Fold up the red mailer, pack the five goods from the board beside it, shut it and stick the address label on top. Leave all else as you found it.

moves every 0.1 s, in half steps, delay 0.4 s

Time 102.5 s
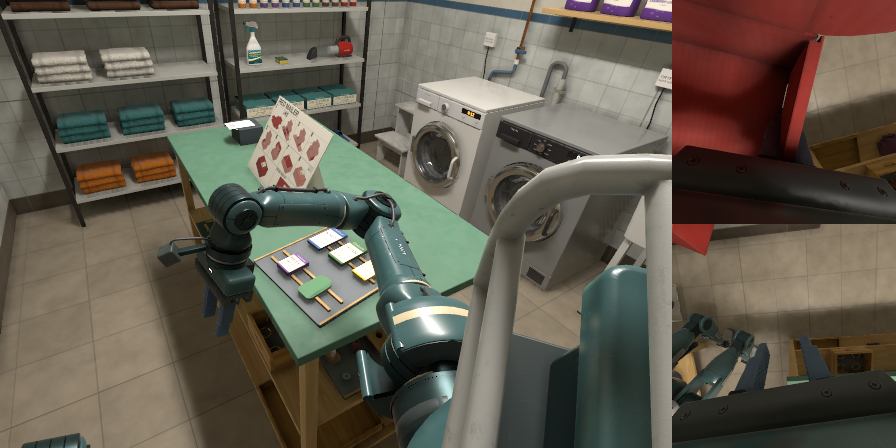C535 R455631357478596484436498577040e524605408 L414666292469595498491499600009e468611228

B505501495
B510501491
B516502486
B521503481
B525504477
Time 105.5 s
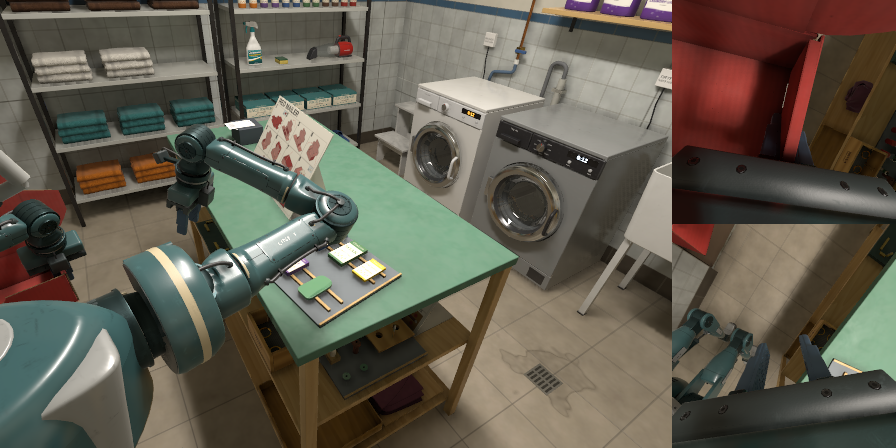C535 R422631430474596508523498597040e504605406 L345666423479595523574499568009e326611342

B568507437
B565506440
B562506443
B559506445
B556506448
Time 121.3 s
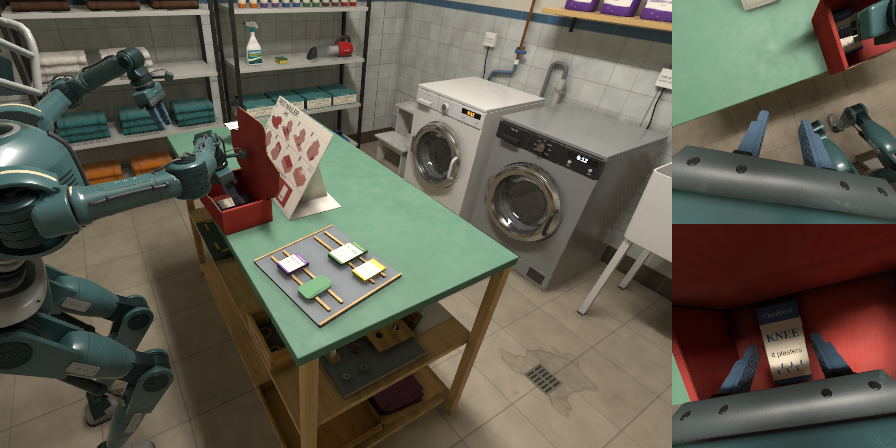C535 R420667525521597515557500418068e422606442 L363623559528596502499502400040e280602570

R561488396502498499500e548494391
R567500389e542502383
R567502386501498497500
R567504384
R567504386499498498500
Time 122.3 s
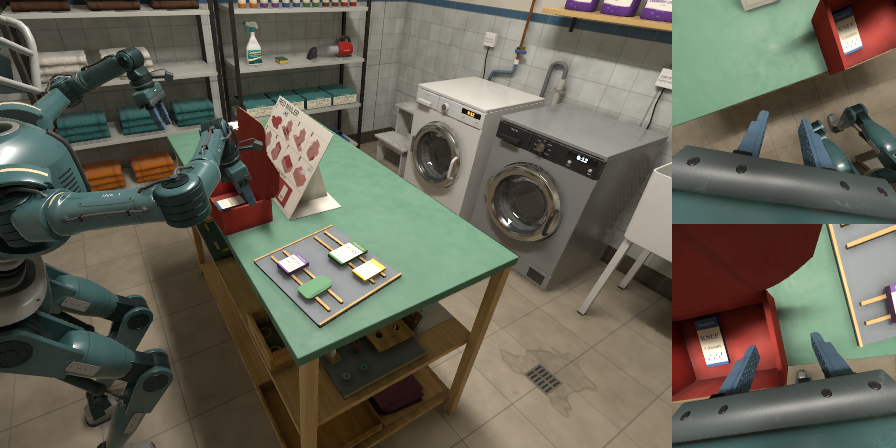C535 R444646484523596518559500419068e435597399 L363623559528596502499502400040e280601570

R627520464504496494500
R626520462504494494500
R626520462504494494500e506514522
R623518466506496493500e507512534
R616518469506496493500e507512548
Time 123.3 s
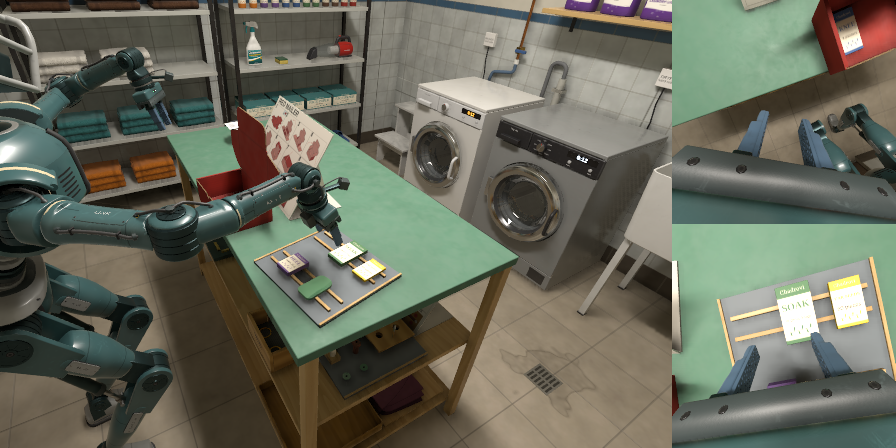C535 R505655456529592526566501425068e435605390 L363623559528596502499502400040e280601570

hold
hold
R498500501
hold
hold
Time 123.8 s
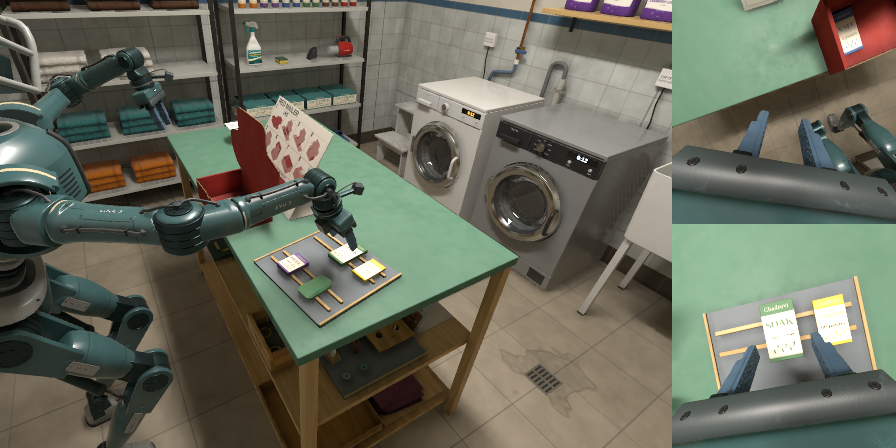C535 R512656454530591527567501425068e435606394 L363623559528596502499502400040e280601570

R508524512500500500512
R517546521
R516556524
R512550516499500498500
R506544508
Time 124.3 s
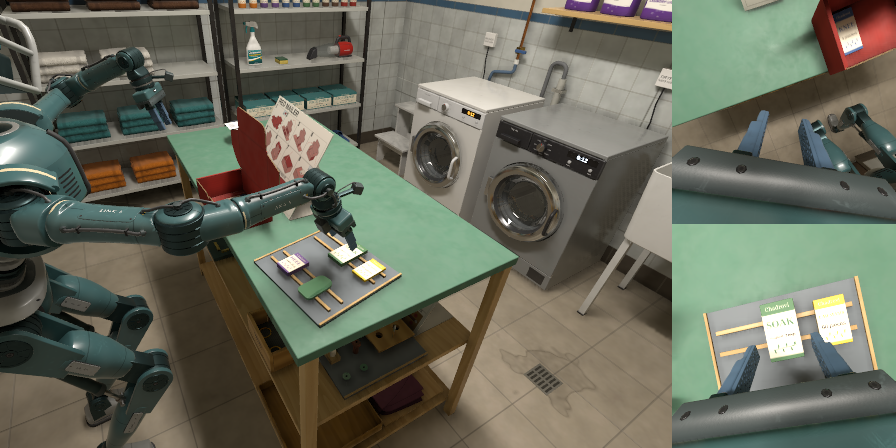C535 R512656454530591527567500425068e435606394 L363623559528596502499502400040e280601570

R504538503
R503522501
hold
hold
hold
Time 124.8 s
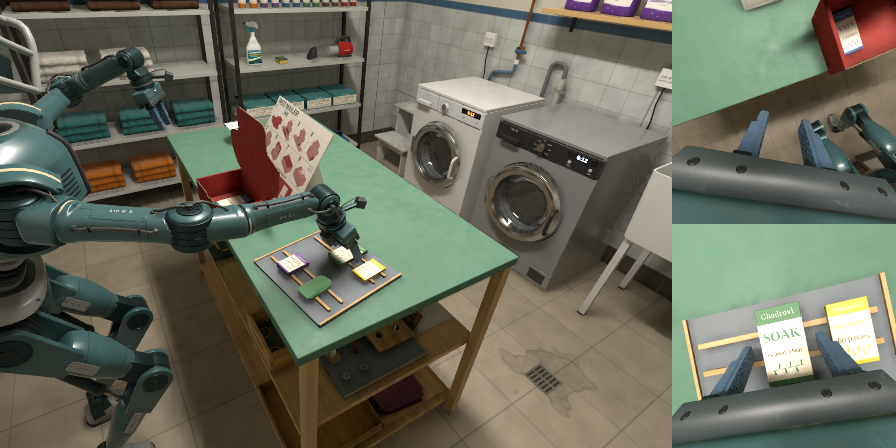C535 R515669459530591527567500425080e435613403 L363623559528596502499502400040e280601570

hold
hold
hold
R499500498
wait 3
R502500499500500500473
hold
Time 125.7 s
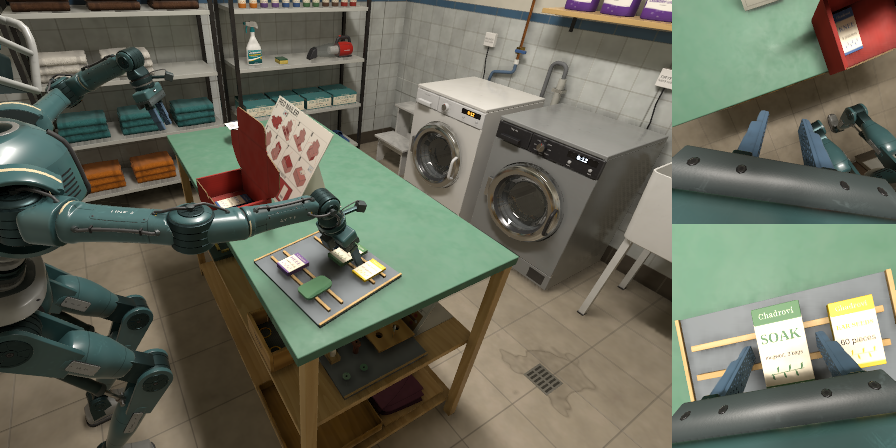C535 R515671459531591527567500425080e435614404 L363623559528596502499502400040e280601570

hold
hold
hold
hold
hold
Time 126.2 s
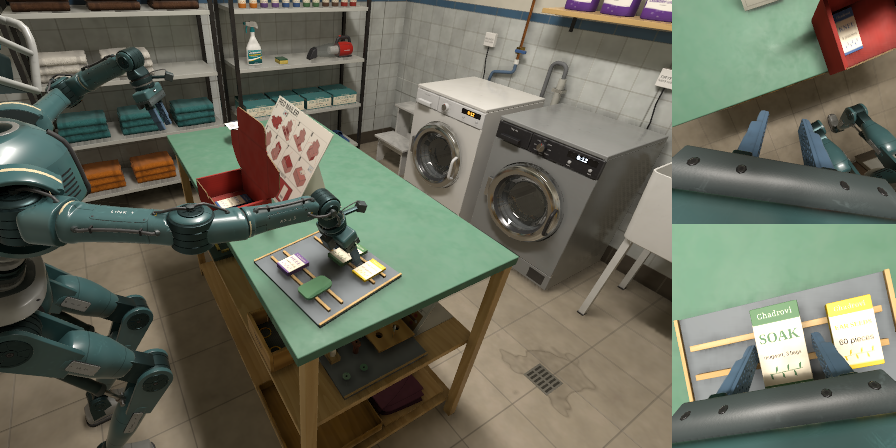C535 R516671459531591527567500425065e435614404 L363623559528596502499502400040e280601570

R498500501500500500494
hold
R500500500
hold
hold
hold
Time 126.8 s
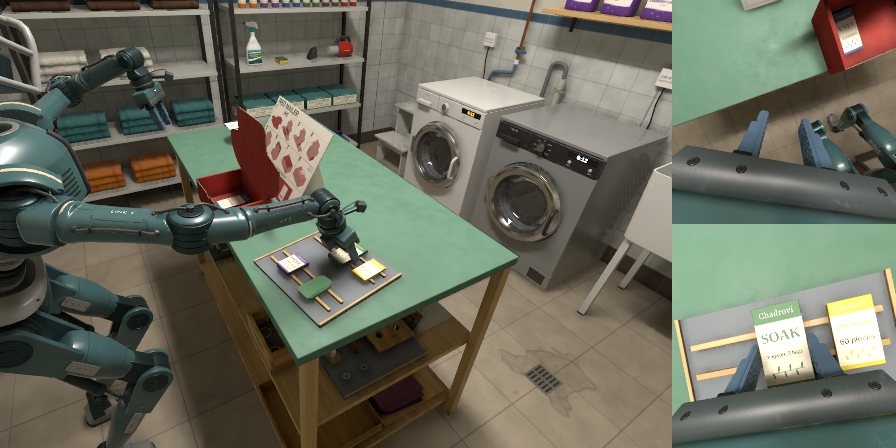C535 R515671459531591527567500425057e435614404 L363623559528596502499502400040e280601570

R498460501
R493426503
R468424507500502500500
R437446512e500464436 Le500500500
R413462517501504502500
R393472522501504502500
R381480524501504502500
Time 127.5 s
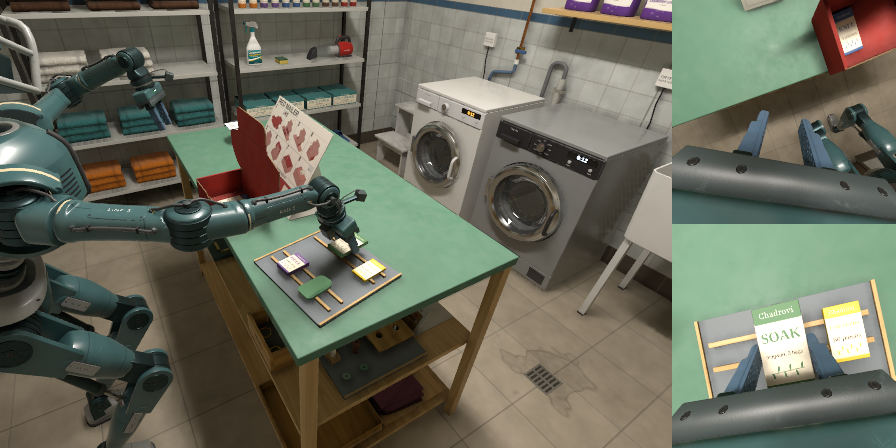C535 R514661459531591527566500425057e435610402 L363623559528596502499502400040e280601570

R375480526501504502500
R372480528499504503500e493482472
R372478528499506503500e495476485
R372480530
R376482537501504502500
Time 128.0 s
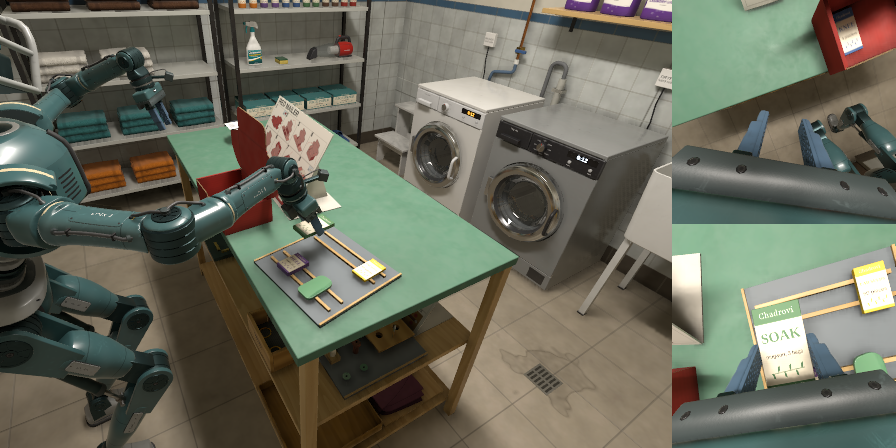C535 R491653464532591526564500423057e434604385 L363623559528596502499502400040e280601570

R386484559501504502500
R403492584498504501500
R421498604498504501500e506482610
R431500615e497484619
R440506611e487492621
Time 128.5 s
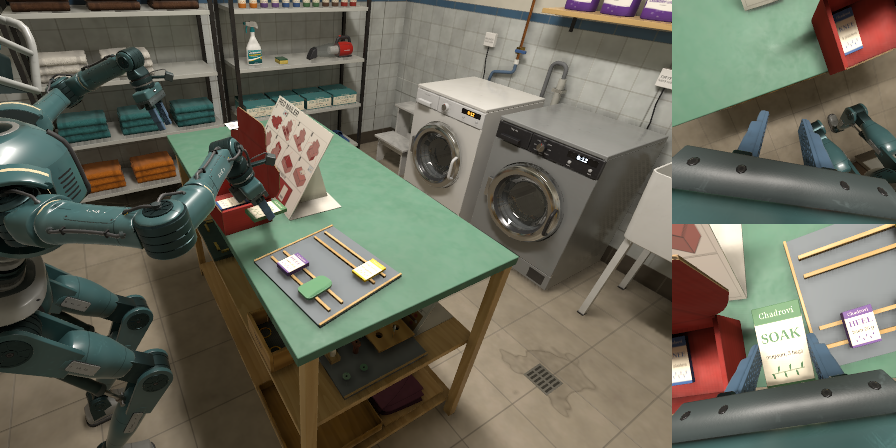C535 R455647473533591525560500420057e433599383 L363623559528596502499502400040e280601570

R445522599502502499500
R460546574
R479572539
R496588511
R502594499e501542506
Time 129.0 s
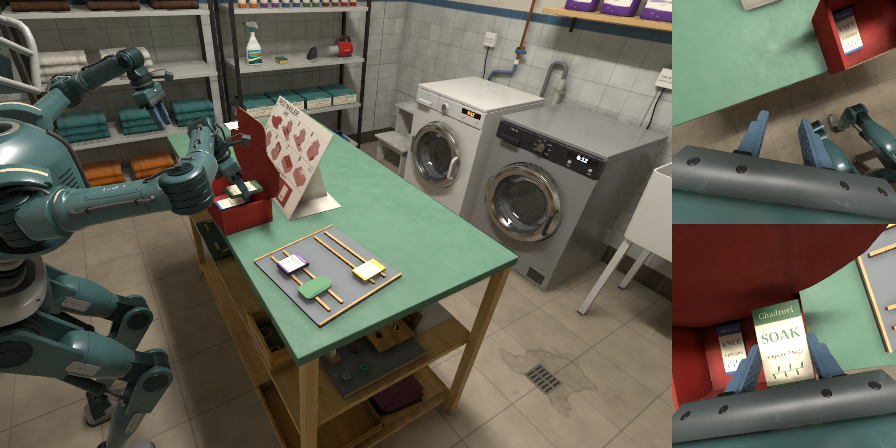C535 R437647498533592523558499418057e433596411 L363623559528596502499502400040e280601570

R501580497
R499556498
R499534498
hold
hold
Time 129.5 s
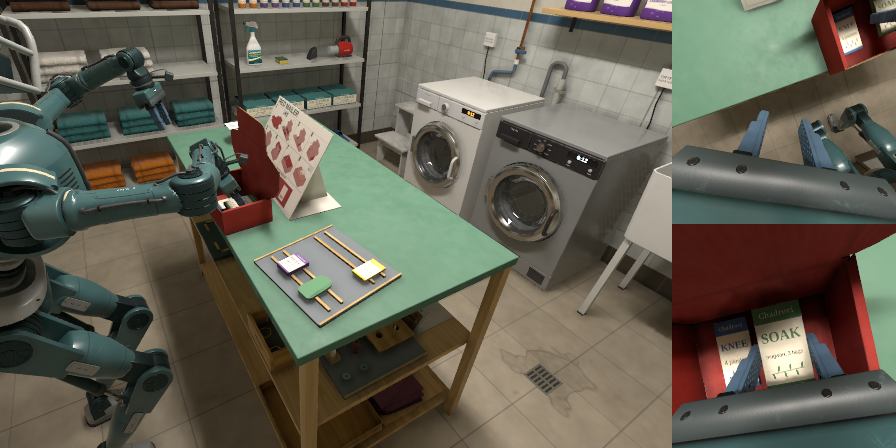C535 R431665508534591523557500418057e432605423 L363623559528596502499502400040e280601570

hold
R502502499498500501514
hold
hold
hold
R499482503
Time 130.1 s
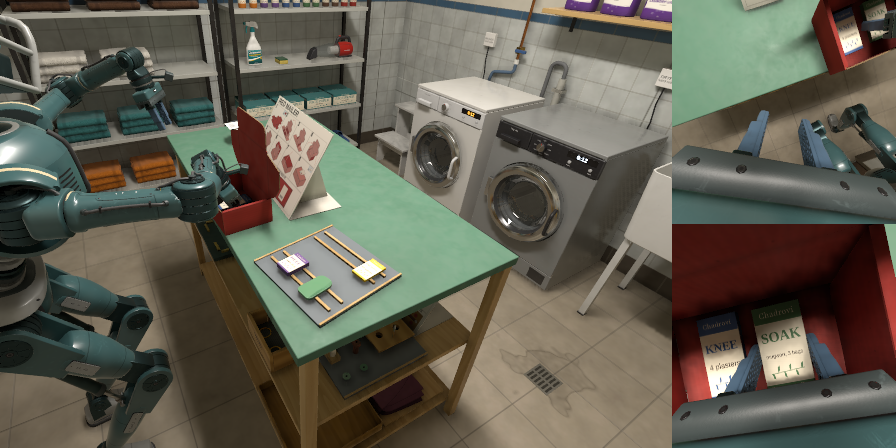C535 R431673508534591524557500418057e431609423 L363623559528596502499502400040e280601570

R499440503
R501402502
R499392498e499440489
R506404484501500502500
R524426458499500503500
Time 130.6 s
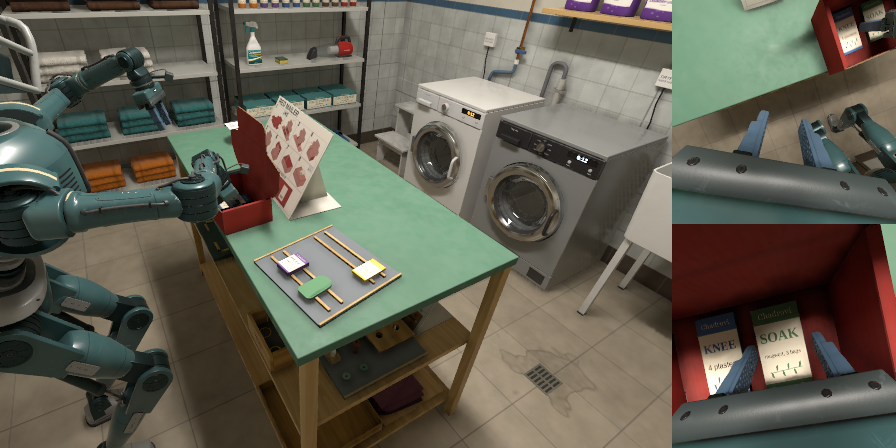C535 R431672508533591523557500418071e431608423 L363623559528596502499502400040e280601570

R543454427497500504500
R554482404495498504500
R560500389495496504500e512504390
R561506387496498506500e504508387
R565506389494498507500e496510393
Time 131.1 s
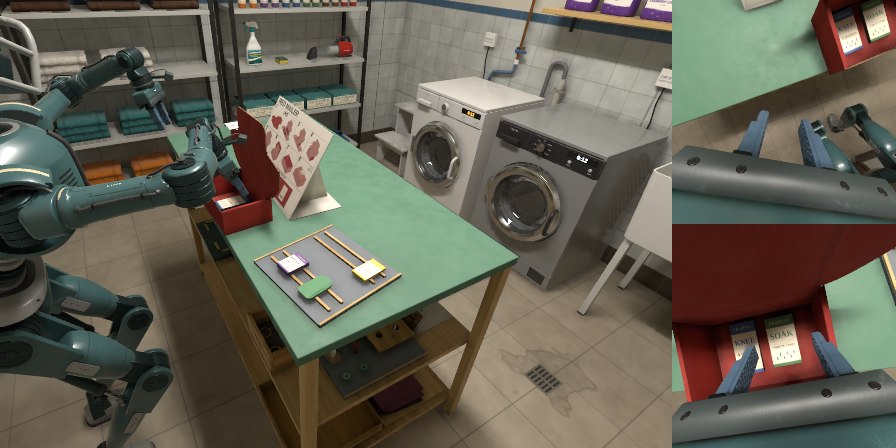C535 R433648504533592523557500418071e432596417 L363623559528596502499502400040e280601570

R569512394493496508500e489514403
R574516396493496508500e485512418
R575518398491496509500
R579520400491496509500
R580522402491496509500
